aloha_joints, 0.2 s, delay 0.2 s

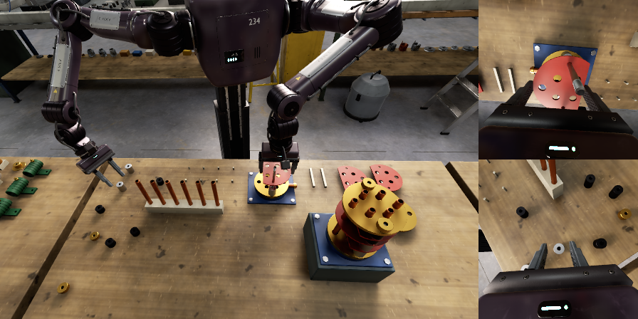R joints 72 121 -116 99 -34 29 -150, 218 -543 70, 37 34 -87, 67 -74 0, 44. L joints 102 11 -120 101 -62 10 -22, 403 24 112, -6 2 -100, -35 -94 0, 97. Torso joints 840. Base. Camera 855 -225 736, -65 16 -75, 29 96 -4
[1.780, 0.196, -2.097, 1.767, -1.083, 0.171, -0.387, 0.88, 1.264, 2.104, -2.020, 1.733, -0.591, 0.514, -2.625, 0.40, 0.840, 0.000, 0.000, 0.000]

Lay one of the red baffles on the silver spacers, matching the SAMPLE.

[1.727, 0.178, -2.128, 1.729, -1.051, 0.130, -0.404, 0.79, 1.264, 2.105, -2.020, 1.733, -0.591, 0.514, -2.626, 0.40, 0.840, 0.000, 0.000, 0.000]
